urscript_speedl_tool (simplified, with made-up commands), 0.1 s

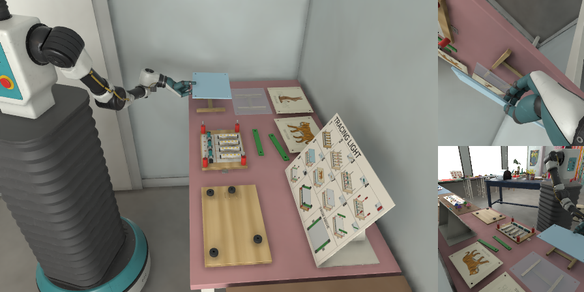R -115 792 1465, 95 -30 8, 30 95 2, 0, tips 15 39 124, 23 54 124, 6 55 124, -10 43 56, -22 42 51. Base. Camera 906, 0 62 78, 100 -1 0

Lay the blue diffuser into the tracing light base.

speedl(in_tool([-0.002, 0.003, 0.002, 0.00, 0.00, 0.00]), a=5)
rq_move(255)
set_thumb([0.000, 0.000, 0.000])
set_index([0.000, 0.000, 0.000])
set_middle([0.000, 0.000, 0.000])
set_ring([0.000, 0.000, 0.000])
set_little([0.000, 0.000, 0.000])
set_base([0.000, 0.000, 0.00])
